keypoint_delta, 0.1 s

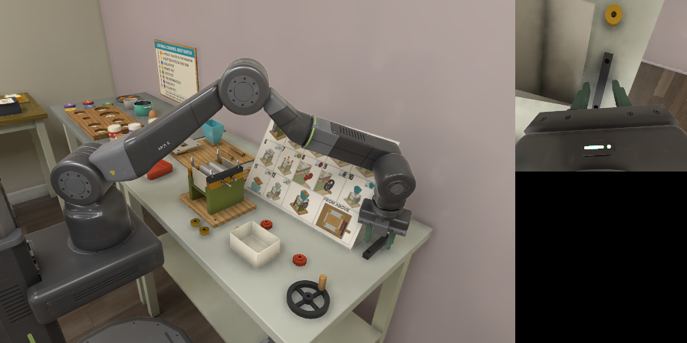R 325 545 657, 12 97 23, 88 0 -47, 41. Base. Camera 1431, 1 47 88, 100 -2 0

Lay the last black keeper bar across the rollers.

R501505501 B500500500
